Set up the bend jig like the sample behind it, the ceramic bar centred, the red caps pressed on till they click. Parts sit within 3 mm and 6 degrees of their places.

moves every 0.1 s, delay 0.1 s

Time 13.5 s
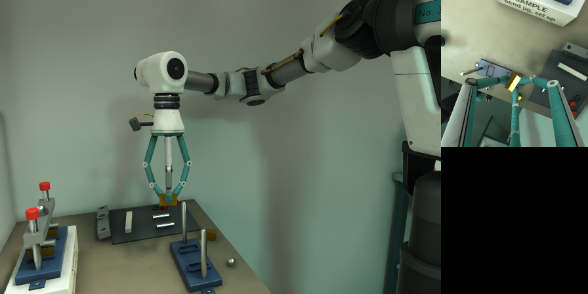C512 R472567431501599488475512596019t500481699i511509698m489509698e528504507

R521555496
R512559498
R507551499e510520497
R504538499
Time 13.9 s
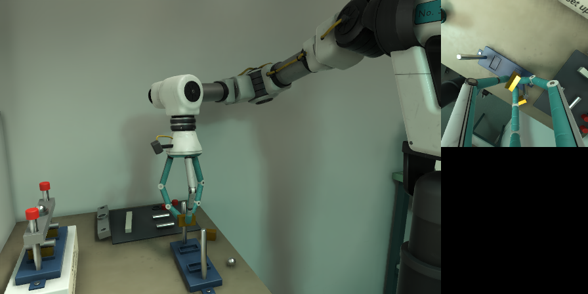C512 R481582429503599486464514592019t500481699i511509698m489509698e533506510

R502522499
hold
R501502500500500500500
hold
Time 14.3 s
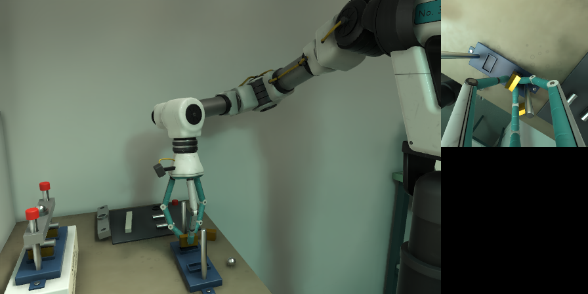C512 R481593429503599486464514592019t500481699i511509698m489509698e535511508

hold
hold
R501499499500500501500
R500500499
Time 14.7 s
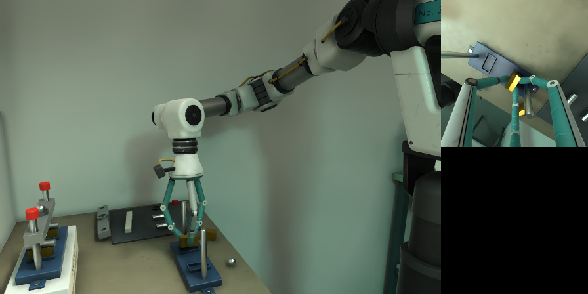C512 R481593429503599486464514592019t500481699i511509698m489509698e535511508

R500502499
R501503500
R502502501
R503501502501500501500
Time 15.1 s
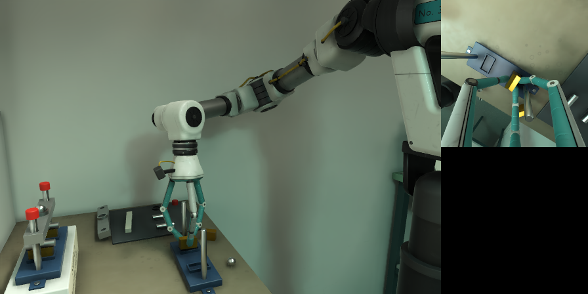C512 R481594430502599486464514592019t500481699i511509698m489509698e535511508

R503500501503500500500
R502500500505500500500
R501500497507500499500
R500500496508500499500
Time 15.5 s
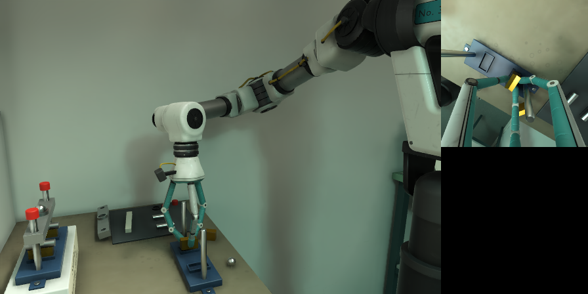C512 R482595430502599489464511593019t500481699i511509698m489509698e535511508

R500501495508500499500
R500500495507500500500
R501500496505500500500
hold
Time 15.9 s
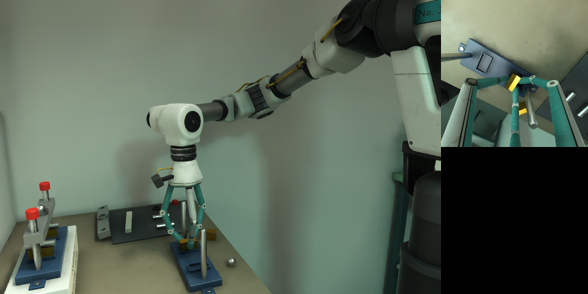C512 R481596430503600498464503593019t500481699i511509698m489509698e532516503

hold
R501498499
hold
hold
